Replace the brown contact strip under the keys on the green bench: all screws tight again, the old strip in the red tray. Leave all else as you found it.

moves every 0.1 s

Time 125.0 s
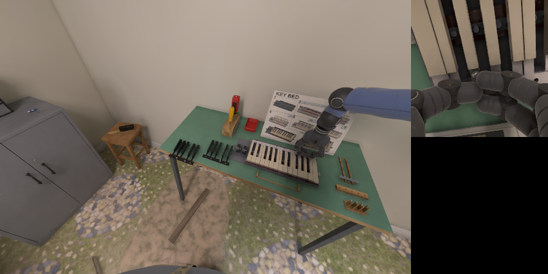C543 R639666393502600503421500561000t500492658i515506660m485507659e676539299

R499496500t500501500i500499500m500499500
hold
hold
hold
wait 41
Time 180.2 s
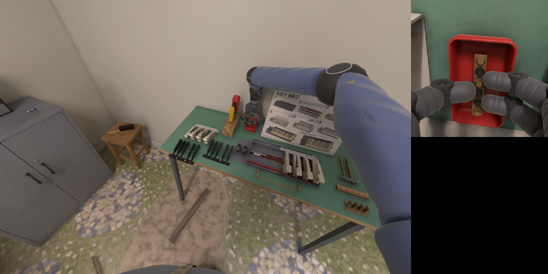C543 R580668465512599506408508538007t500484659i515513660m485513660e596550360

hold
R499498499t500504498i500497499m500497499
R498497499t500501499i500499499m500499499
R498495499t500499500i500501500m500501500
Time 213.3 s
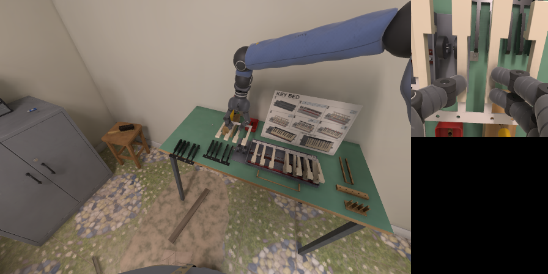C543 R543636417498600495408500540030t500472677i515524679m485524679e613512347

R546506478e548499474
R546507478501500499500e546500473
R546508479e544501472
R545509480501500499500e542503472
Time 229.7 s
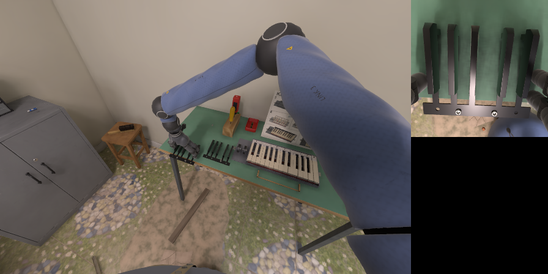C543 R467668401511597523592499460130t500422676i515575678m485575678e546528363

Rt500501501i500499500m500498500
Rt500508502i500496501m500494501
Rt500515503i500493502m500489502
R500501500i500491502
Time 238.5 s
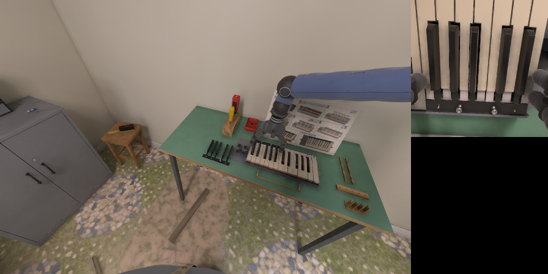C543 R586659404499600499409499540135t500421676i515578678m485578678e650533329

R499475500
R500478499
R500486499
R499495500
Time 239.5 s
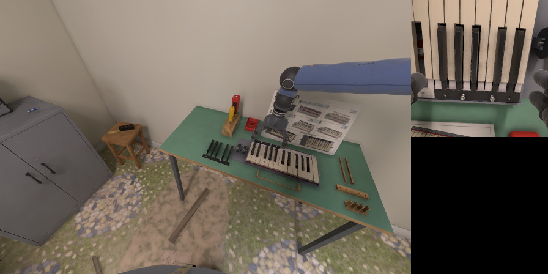C543 R586651404499600499409499540140t500418677i515581678m485581678e651529327

Rt500491500i500510500m500509500
Rt500494500m500506500
hold
Rt500499500
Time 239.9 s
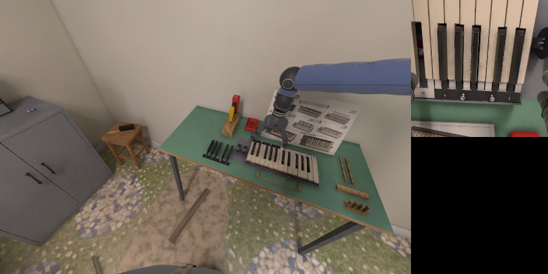C543 R586651404499600499409499540152t500408677i515591678m485591678e651529327

hold
R498499500t500504500i500496500m500495500
R496494499500497500500t500512500i500488500m500488500
R492488498500493500500
R489489498499490499500t500510499i500490499m500490499e499490499
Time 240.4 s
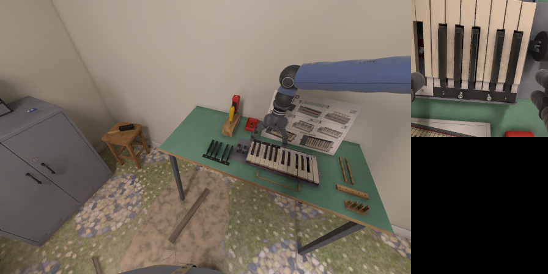C543 R584649404499600499407499536139t500419677i515580679m485580679e650527327

R488493497499488499500t500507499i500490499m500490499e497492501
R487495497499487500500t500506500i500489500m500489500e498493500
R487497497499487500500t500506500i500488500m500488500
R488498497500488499500t500506500i500488500m500488500
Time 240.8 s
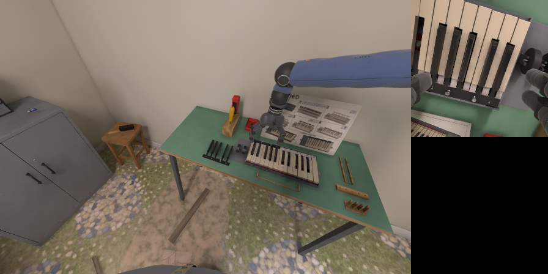C543 R579647403499600498401500517118t500427677i515567678m485567678e647523330

R488499496500488499500t500507500i500488500m500488500
R487499496500488500500t500508500i500488500m500488500
R487500497499488500500t500508500i500488500m500488500
R487500497499488499500t500509500i500488496m500488496
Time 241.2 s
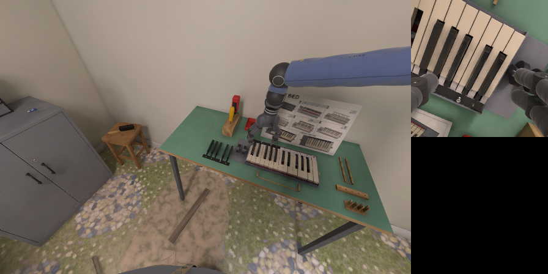C543 R574646401501600498400501498093t500436677i515552678m485552678e643522332

R487500497500487499500t500509500i500488491m500488491
R487500497500487500500t500510500i500487484m500487484e498495500
R487500497499488500500t500509500i500488486m500488486
R487500497500488500500t500511493i500490491m500490491
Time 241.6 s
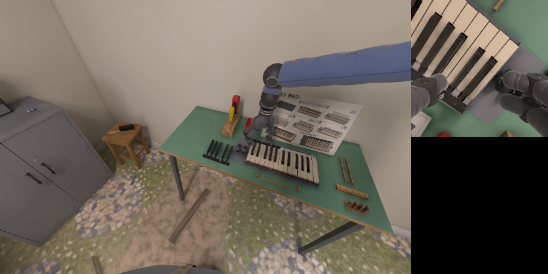C543 R569647399502600497402501479064t500448677i515535663m485534663e639520334

R488500497500488500500t500512488i500490497m500490497
R488500497500488499500t500512484i500488499m500488499
R487501497499488499500t500512488i500488500m500488500
R487501497499487500500t500509493i500488500m500488500
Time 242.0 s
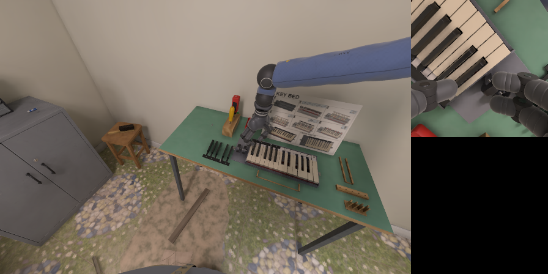C543 R564647398503600497408502461035t500464661i515521660m485521660e636519337

R487501497500487500500t500507498i500495500m500495500
R487500496500488499500t500506500i500495500m500495500
R487501496500488499500t500505500m500498500e496494501
R488501497499488500500t500510500i500498500
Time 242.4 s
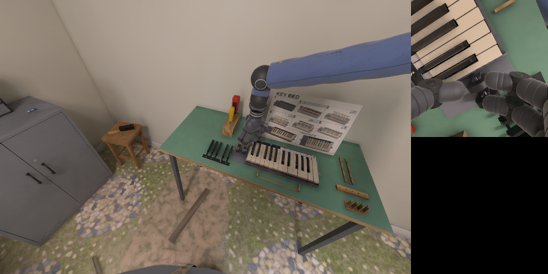C543 R558647396504600498418503443019t500473659i515514660m485514660e632517339

R487501497499488500500t500503500
R487500497500488500500t500504499i500497499m500497499
R487500497500487500500t500506500i500499500m500499500
R487501497500487499500i500501500
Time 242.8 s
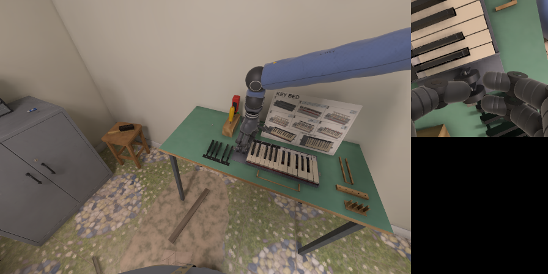C543 R553648395505600498430502428011t500479658i515512660m485513660e628516341

R487501497500488499500t500506500i500501500m500501500
R487501497500488500500t500502499i500499499m500499499
R488502497500488500500t500502500i500501500m500501500
R489503497500488499500i500501500e496496501
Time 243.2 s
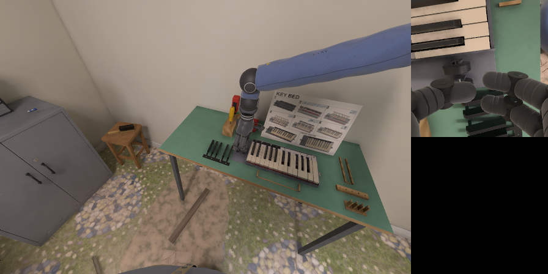C543 R548648394506600499445503417006t500484658i515513659m485513659e624515343

R488504497500488499500i500501501e494496502
R487504497500487500500e497498501
R488504497500487500500
R489504497500488500500
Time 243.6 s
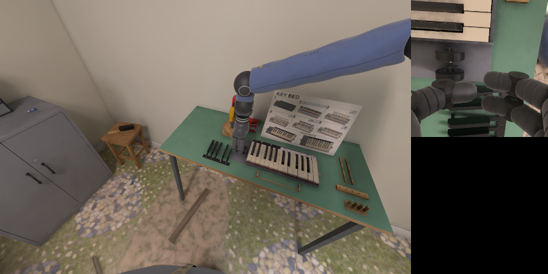C543 R543650392507600501462503407006t500485658i515514660m485513660e619514345

R489504497500488500500
R488504497500488500500
R488504497501488499500
R488505498501488499500
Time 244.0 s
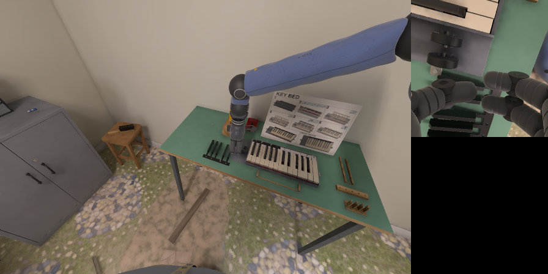C543 R538652391507600502480504402006t500485658i515514660m485514660e615514347

R488504498500488500500
R488504497500487500500e498497500
R489504497500487500500
R488505497500488500500
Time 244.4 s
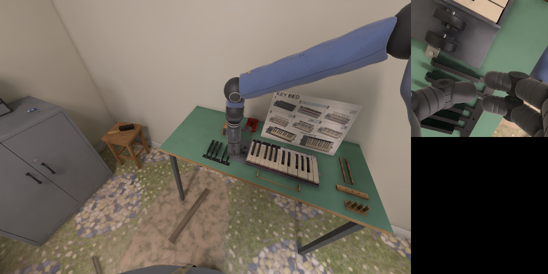C543 R534654390507600504500504400006t500485658i515514660m485514660e611513349

R488505497500488500500
R489505497501488500500
R489505497501488499500
R488505497500488499500
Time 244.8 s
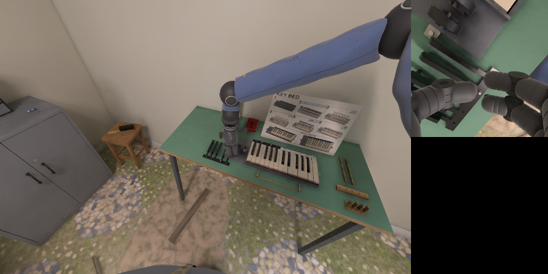C543 R529656388507600506519505402006t500485658i515514660m485514660e607513351

R487505498500488500500
R488506498500488500500e497499501
R489507497501488500500e497499501
R489508497501487500500e498501501
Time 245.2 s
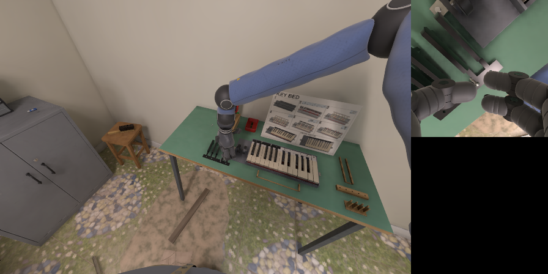C543 R524659387506600508537505407006t500485658i515514660m485514660e602513352

R489509497500487500500
R489511497500488500500
R489513498500489500500
R491515498500492500500
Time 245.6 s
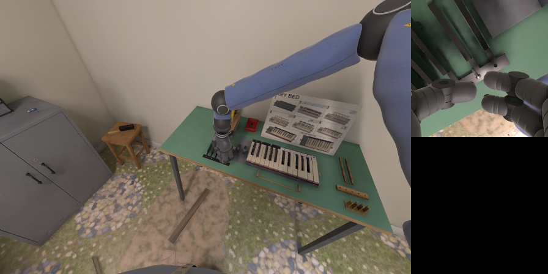C543 R519664386505599509554505416006t500485658i515514660m485514660e599515354

R494515499500495500500
R497509500501497500500
R499503500
R499500500500500500500
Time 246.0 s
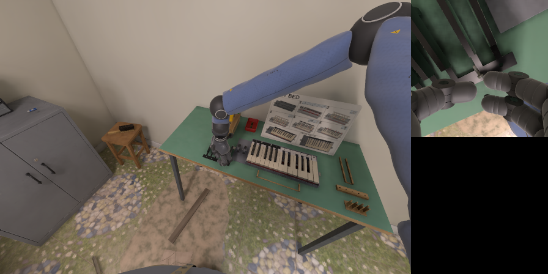C543 R518668386504599510558506419006t500485658i515514660m485514660e597518355

R499500500
R499501500
R500507500499495499500
R500512500498491498500
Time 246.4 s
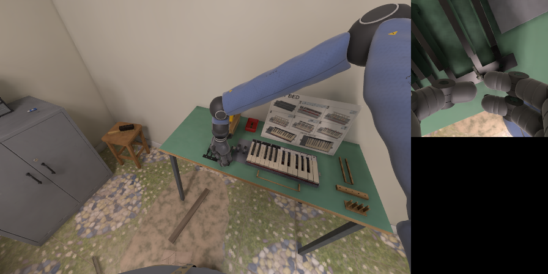C543 R518670386505600509562504422006t500485658i515514660m485514660e597519356

R500513500498493499500
R500511500
R500508500500499500500
R499506500e507511500
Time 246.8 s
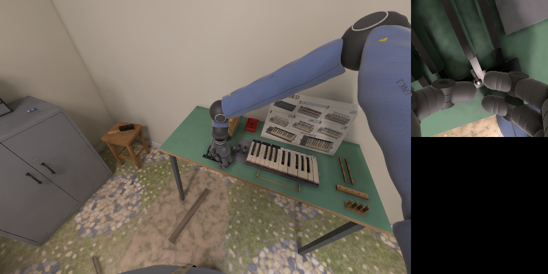C543 R518674386505600508566502425006t500485658i515514660m485514660e595522357

R498504500
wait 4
R500501500
hold
hold
R499501501
hold
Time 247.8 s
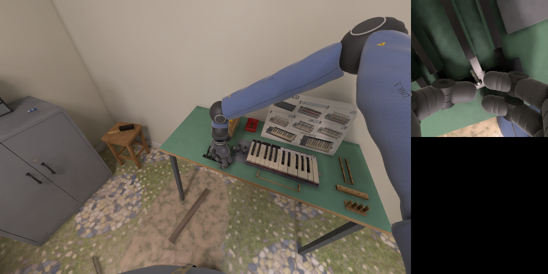C543 R518675386505600508566503425006t500485658i515513660m485514660e596524357

R499501500
Rt500504500i500496500m500496500
Rt500505500i500495500
Rm500495500
Rt500499500i500500501m500499500
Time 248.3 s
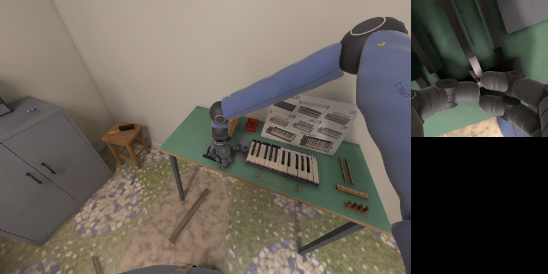C543 R518675386505600508566503425000t500489659i515510660m485510660e596524357

Rt500500498i500499499
Rt500502498i500498499m500500499
hold
Rm500499499
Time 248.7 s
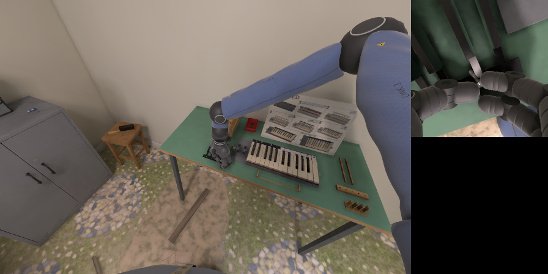C543 R518675385505600508566503425000t500489658i515510660m485509659e596525357

hold
hold
Ri500498499
hold
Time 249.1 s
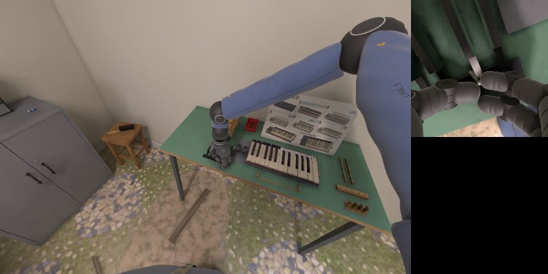C543 R518675386505600508566503425000t500489658i515510659m485509659e596525357

R499501501
hold
R500501500
hold
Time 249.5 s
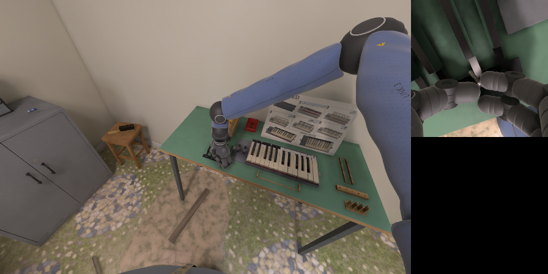C543 R518675386505600508566503425000t500489658i515510659m485509659e596525357

hold
hold
R499497500
R499493501
R498490502
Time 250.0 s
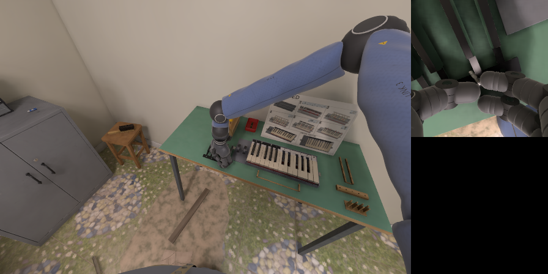C543 R518674386505600508566503425000t500489658i515510659m485509659e597524357

R497489503
R498492503
hold
hold
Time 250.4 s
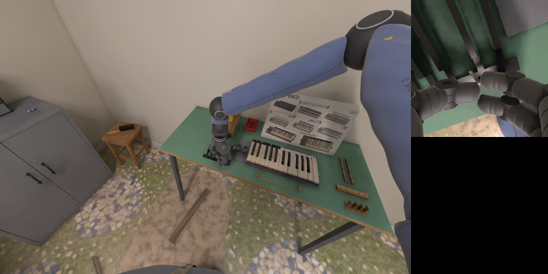C543 R518671387505600508566502425000t500489658i515510659m485509659e597522357

hold
R498489502
R497477505499500500500
R494472515498501501500
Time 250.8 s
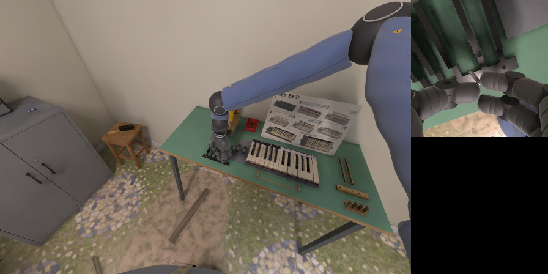C543 R517664388505600507566502425000t500489658i515510659m485509659e597518356

R491474527497501501500
R487483540496501501500e490493501
R485494548497501502500e482503506
R485499553497501502500
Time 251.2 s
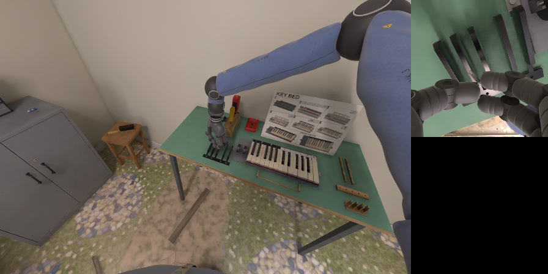C543 R512658406502600501565500424000t500489658i515510659m485509659e591516357

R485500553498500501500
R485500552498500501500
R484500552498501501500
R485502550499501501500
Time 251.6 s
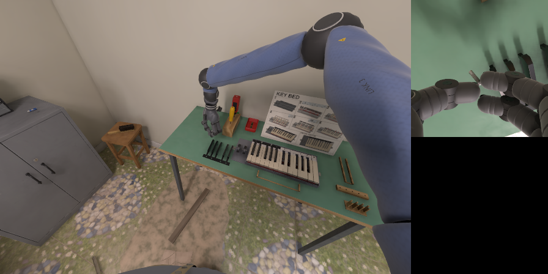C543 R505657429500600496564497423000t500489658i515510659m485509659e575523361

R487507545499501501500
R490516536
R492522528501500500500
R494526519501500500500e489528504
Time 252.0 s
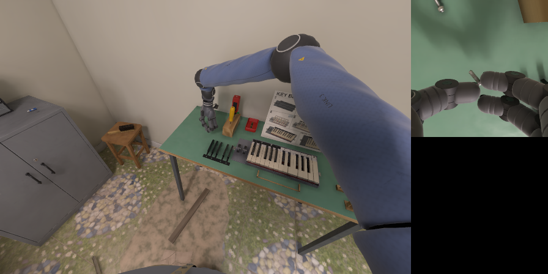C543 R501664444499600494564496423000t500489658i515510659m485509659e559534364

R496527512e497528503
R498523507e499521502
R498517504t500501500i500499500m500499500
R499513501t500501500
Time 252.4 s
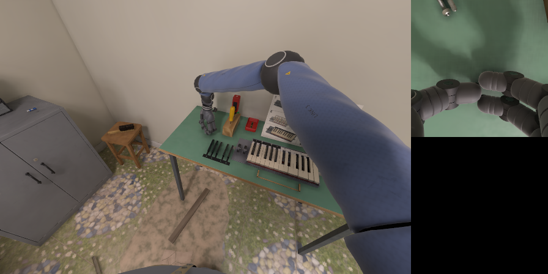C543 R500673447498600494563497423000t500491657i515508659m485508659e554543365

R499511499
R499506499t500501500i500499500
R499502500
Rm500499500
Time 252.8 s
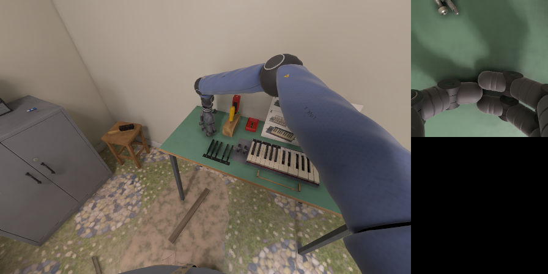C543 R500675447499600495563497423000t500492657i515508659m485508659e554545365

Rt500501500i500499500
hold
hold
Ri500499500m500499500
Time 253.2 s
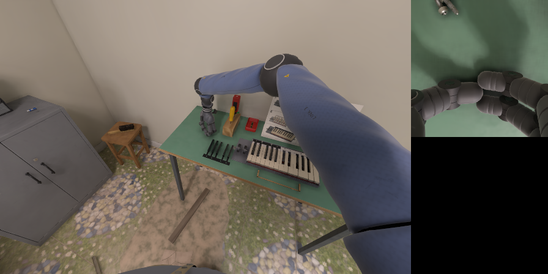C543 R500675447499600495563497423000t500492657i515507659m485507659e554545365

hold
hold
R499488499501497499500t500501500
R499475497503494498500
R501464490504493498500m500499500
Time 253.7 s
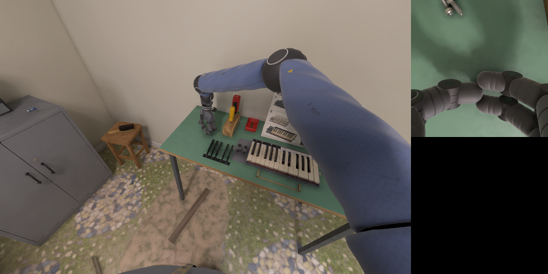C543 R500670446500600497567498426000t500492658i515507659m485507659e556540365

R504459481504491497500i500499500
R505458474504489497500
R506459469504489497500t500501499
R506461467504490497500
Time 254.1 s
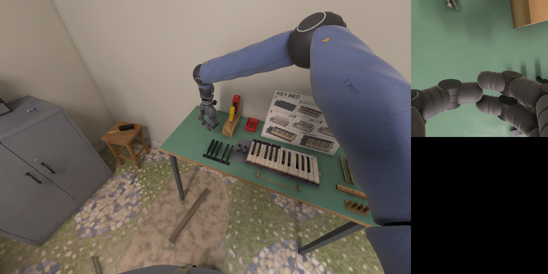C543 R503652436504600506577500437000t500492658i515507659m485507659e568520361

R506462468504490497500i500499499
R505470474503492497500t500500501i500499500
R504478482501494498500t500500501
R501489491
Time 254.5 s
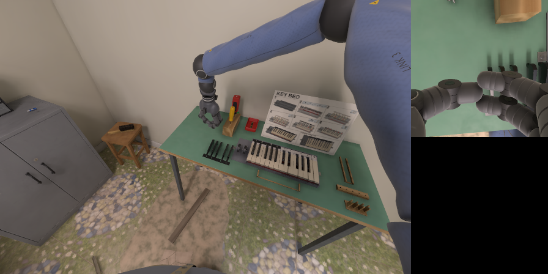C543 R505638425507599513585501447000t500492658i515507660m485507659e577505356

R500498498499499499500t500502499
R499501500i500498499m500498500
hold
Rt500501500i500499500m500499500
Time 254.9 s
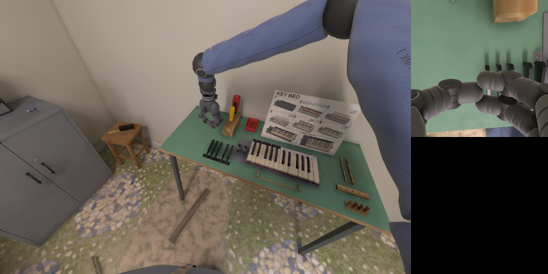C543 R506637424508599512585500448000t500492658i515506660m485506660e576504356

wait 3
Rt500495505i500504504m500504504
Rt500476517i500524517m500524517
Rt500447523i500551523m500552523
Rt500432514i500565515m500565515
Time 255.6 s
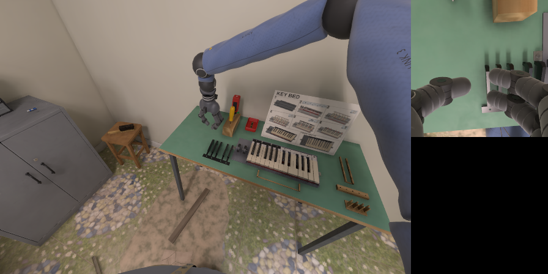C543 R506637424508599512585500448040t500468676i515530678m485531678e576504356

Rt500444501i500557501m500557501
Ri500535495m500535495
Rt500486496i500518495m500518495
Rt500495499m500507498
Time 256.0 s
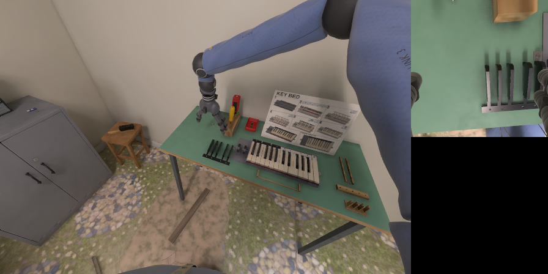C543 R506637424508599512585500448152t500412678i515588679m485588679e576504356

Rt500499500
Rt500500499i500499500m500499500
R503504493t500503499i500495500m500495500
R509509483501499500500t500503499
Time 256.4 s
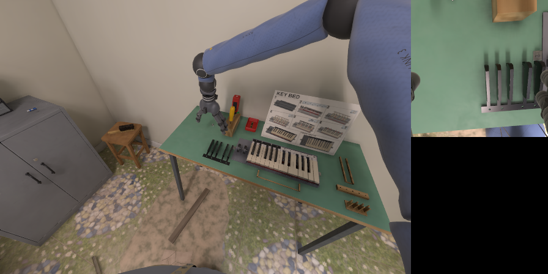C543 R506638423508599512585500448152t500411677i515588679m485588679e577504355

R514515471502496499500t500504500i500496500m500496500e526495494
R516519461503494498500t500504500i500496500m500496500
R516522456503494498500t500504500m500496500
R515525456503494498500t500500501i500501500m500501500
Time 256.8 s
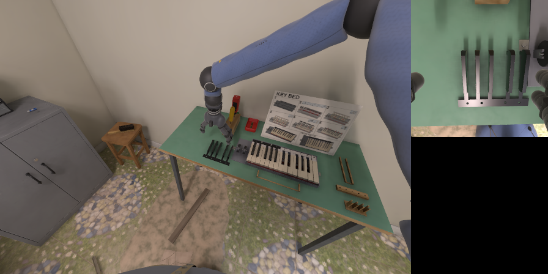C543 R514647408509598517589500454142t500417677i515582679m485582679e587504354

R511526467502496498500t500503501i500498500m500498500
R506525482501498499500t500500499i500501500m500501500
R501517493t500502500i500498500m500498500
R500507498t500499499i500501499m500501499
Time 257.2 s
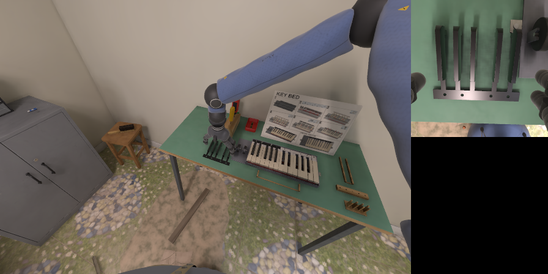C543 R517657398509598520591500458141t500418677i515582679m485582679e591509354

Rt500501500m500499500
Rt500499500m500500499
Rt500501500i500499500m500499500
R499506502500499499500t500500499e502501500
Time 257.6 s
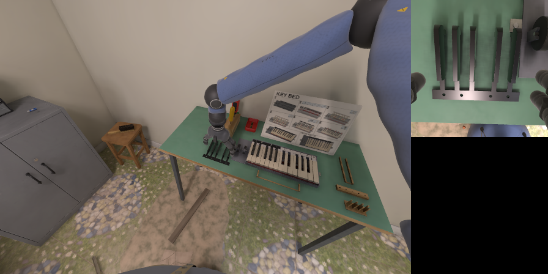C543 R517657398509598520591500458140t500418677i515582678m485581678e591509354

R500513504499499499500e500506502
R500517505499499500500t500499500e503511503
R500519505e511518503
R501517504e514523503
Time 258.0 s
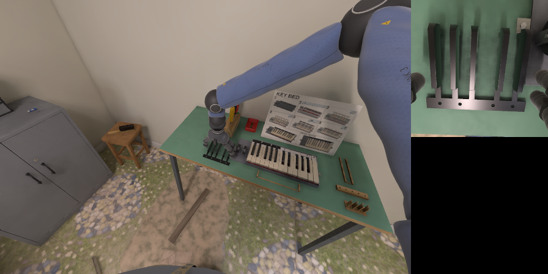C543 R518665400510598519591499460141t500418677i515581678m485581678e590514356

R501513503500500500500e515522502
R500507502e511515501
hold
R498500500
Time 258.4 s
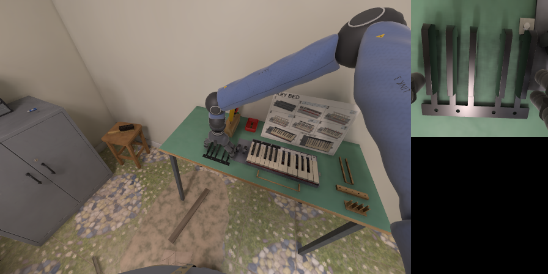C543 R518667401510598519591499460141t500418677i515581678m485581678e592521357

hold
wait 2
Rt500505500i500495500m500495500
hold
Rt500504500i500495500m500495500
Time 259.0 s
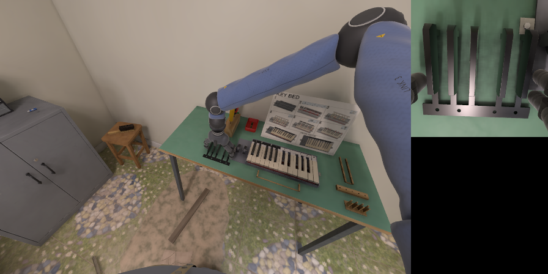C543 R518667401509598519591499460133t500421677i515577678m485577678e592520357

Rt500502500i500495500m500496500
Rt500497500i500495500m500501500
Rt500499500i500499500m500499500
Rt500506502i500497501m500495501
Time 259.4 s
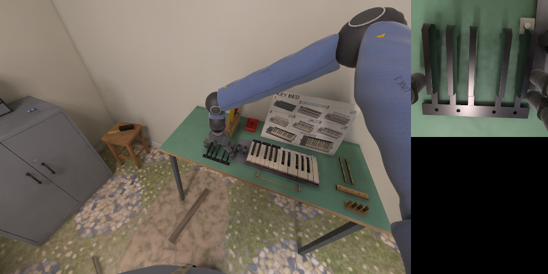C543 R518667401509598519591499460132t500420677i515573678m485576678e592520357

Rt500513502i500494501m500491501
Rt500514503i500490502m500490502
Rt500513502i500489502m500490502
R499500500t500514501i500488501m500488501
R499497499
